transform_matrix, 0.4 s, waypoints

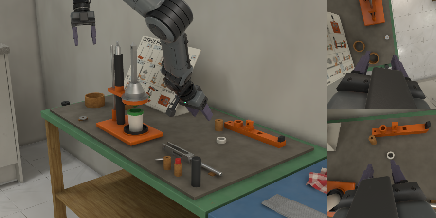R 521 -244 900, 64 14 -75, 20 -98 -1, 52. L 378 326 1087, -11 -32 -94, -94 34 0, 63. Base. Camera -523 -1416 1467, 56 76 -33, 80 -60 -1
right matrix: 0.740 0.197 0.643 0.521 0.143 -0.980 0.136 -0.244 0.657 -0.009 -0.754 0.900; gripper: 0.052
left matrix: -0.322 -0.940 -0.114 0.378 -0.885 0.341 -0.316 0.326 0.336 -0.001 -0.942 1.087; gripper: 0.063
base: 0.000 0.000 0.000

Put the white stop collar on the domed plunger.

right matrix: 0.717 0.008 0.697 0.566 0.003 -1.000 0.008 -0.271 0.697 -0.003 -0.717 0.832
left matrix: -0.322 -0.940 -0.113 0.378 -0.885 0.341 -0.317 0.326 0.337 -0.002 -0.942 1.087
